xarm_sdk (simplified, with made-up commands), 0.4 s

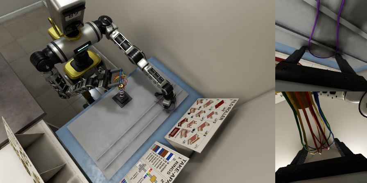R 404 23 321, 66 57 50, -65 76 -1, 82. L 707 236 29, 39 9 -91, -22 97 0, 97. Base. Camera 734 -232 984, -26 35 -90, 72 69 6
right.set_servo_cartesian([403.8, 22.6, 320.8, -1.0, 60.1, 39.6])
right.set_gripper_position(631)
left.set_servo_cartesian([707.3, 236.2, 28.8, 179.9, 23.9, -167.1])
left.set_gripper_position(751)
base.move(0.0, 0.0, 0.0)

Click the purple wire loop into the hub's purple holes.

right.set_servo_cartesian([403.8, 22.6, 321.2, -1.0, 60.1, 39.6])
right.set_gripper_position(554)
left.set_servo_cartesian([707.3, 236.2, 28.8, 179.9, 23.8, -167.1])
left.set_gripper_position(543)
base.move(0.1, 0.0, 0.0)
